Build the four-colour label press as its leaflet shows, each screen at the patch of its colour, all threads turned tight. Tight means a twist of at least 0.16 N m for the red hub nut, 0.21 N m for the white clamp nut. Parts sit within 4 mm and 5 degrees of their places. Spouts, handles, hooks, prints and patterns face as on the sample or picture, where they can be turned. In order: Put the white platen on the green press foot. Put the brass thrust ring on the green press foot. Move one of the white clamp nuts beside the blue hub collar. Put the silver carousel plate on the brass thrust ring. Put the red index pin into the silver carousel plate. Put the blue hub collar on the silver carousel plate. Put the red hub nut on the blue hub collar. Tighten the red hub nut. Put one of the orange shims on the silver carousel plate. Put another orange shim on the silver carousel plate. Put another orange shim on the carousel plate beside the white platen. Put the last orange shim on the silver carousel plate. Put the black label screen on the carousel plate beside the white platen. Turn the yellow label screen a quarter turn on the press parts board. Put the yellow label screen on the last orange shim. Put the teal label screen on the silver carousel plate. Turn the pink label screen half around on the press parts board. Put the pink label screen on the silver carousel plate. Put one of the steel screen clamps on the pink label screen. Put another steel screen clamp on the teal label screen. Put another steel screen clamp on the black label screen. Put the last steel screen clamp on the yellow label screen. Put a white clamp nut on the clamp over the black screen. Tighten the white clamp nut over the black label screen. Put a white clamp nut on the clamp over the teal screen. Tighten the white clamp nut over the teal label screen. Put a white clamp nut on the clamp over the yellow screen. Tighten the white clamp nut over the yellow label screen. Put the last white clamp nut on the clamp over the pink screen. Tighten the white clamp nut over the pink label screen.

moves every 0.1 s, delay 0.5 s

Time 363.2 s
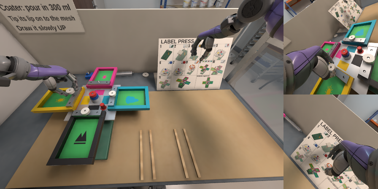C550 R568557364500600500470500595039t515520624i524573625m506574625r490540566e607511274 L422571318500600500449500414021t516470624i524434625m506434624r490457556e373524233 E497550

L500507500
L500505500
hold
hold
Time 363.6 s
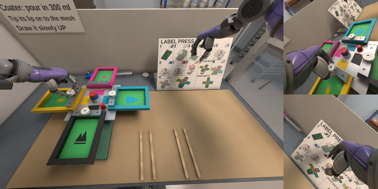C550 R568557364500600500470500595039t515520624i524573625m506574625r490540566e607511274 L422574318500600500449500414021t516470624i524434625m506434624r490457556e373524233 E497550

L499501500500518500500t502477492i498513496
L499501500499536500500t501484495i499509497m500507497e502494514
L499501500499546500500t501485495
Re500499499 L499500500500551499500e508489534
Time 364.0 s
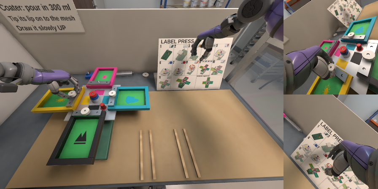C550 R568557364500600500470500595039t515520624i524573625m506574625r490540566e607511274 L422576318500600500449500414021t516470624i524434625m506434624r490457556e373525233 E497550

L500500500500554499500t501484495i498510497
L500499501500554500500t501482494i498511497m500509497
L500499501500554500500t501479493i498512496m500510496e520494547
L500499501500554500500i498513496
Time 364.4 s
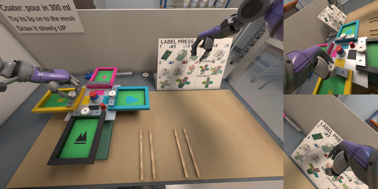C550 R568557365500600500470500595039t515520624i524573625m506574625r490540566e607511274 L422576318499600500424499435022t516470624i524434625m506434624r490457555e373524236 E497550

L500499500500554500500t501482494i498511497m500509497e525495543
L500500500500554500500t501480494i498512497m500510497
L500499500500554501500t501479493e526494534
L500499500500554501500
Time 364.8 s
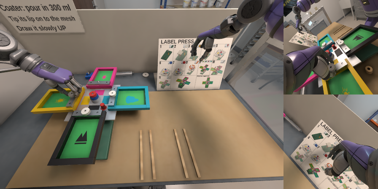C550 R568557364500600500470500595039t515520624i524573625m506574625r490540566e607511274 L422576318500600499400500507021t516470624i524434625m506434624r490457555e378520252 E497550

L500499500500554500500t501487496i499508498m500506498e521494521
L500500500500554500500
L500500500500541500500t500494499i499504499m500503499
L499499500500519500500t500499500i499500500m500501500
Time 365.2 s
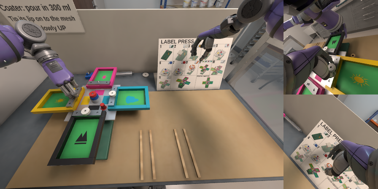C550 R568557364500600500470500595039t515520624i524573625m506574625r490540566e607511274 L422576318501600500434501575021t516470624i524434625m506434624r490457555e388519269 E497550

L499499500500490500500t500501500i500499500m500499500e498498498
L499500500501463500500i500498500m500498500
L499500500500448500500t501501500i500498500m500498500e484503485
L499501499500444500500i500498500m500498500
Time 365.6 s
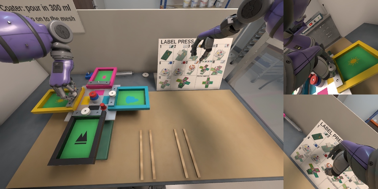C550 R568557365500600500470500595039t515520624i524573625m506574625r490540566e607511274 L422576319500600500505500600022t515471624i524434625m506434625r490457555e396517279 E498550

L500500500500443500500i500499500e475504472
L500500499500443500500
Re500500500 L499500499500442499500t500502500m500501500r500502504e472502459
L499500499500443499500m500501500r500503506
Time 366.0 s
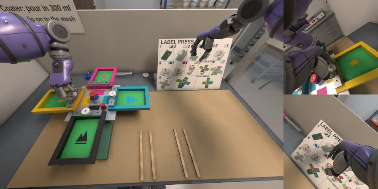C550 R568558365500600500470500595039t515520624i524573625m506574625r490540566e607511274 L422576319500600500481500598027t515473624i523432625m506431625r490457555e396517278 E497550

L500499500501442500500r500502506
L500499500501443500500r500501504
L501499499501446499500t500501500
L501500499501448499500
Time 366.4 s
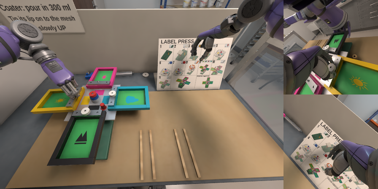C550 R568557364500600500470500595039t515520624i524573625m506574625r490540566e607511274 L421576318499600499415499553028t516474624i523430625m506430625r490457556e386519268 E497550

L501500500501451500500
L501500500500452500500
L501499500500454500500
L501500500500454500500r500500502
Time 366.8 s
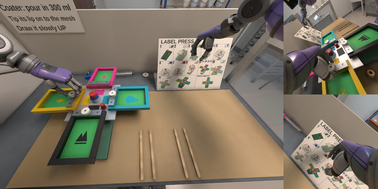C550 R568557364500600500470500595039t515520624i524573625m506574625r490540566e607511274 L421576318499600499404499473030t515475624i523430626m506430625r490460563e376521248 E497550

L500500500501455500500e501496503
Re500502501 L500500500501452500500r500500502
L500499501501448500500
L500500501500444500500e512485543
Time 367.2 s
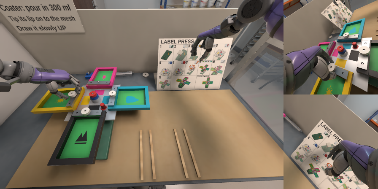C550 R568557364500600500470500595039t515520624i524573625m506574625r490540566e607511274 L422576318499600499444499417030t515476624i523430625m506431625r490460563e373524235 E497550

L501499502500443500500
L500500502500441501500e525478559
L500500501499443501500
L500499500499451501500e528488545
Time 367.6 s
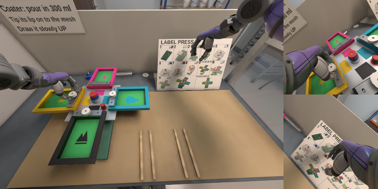C550 R568557365500600500470500595039t515520624i524573625m506574625r490540566e607511274 L422576318500600499508499400030t515476624i523430625m506431625r490460565e373524235 E497550

L501500500499472501500
Lr500500501
hold
L499500500500500500500
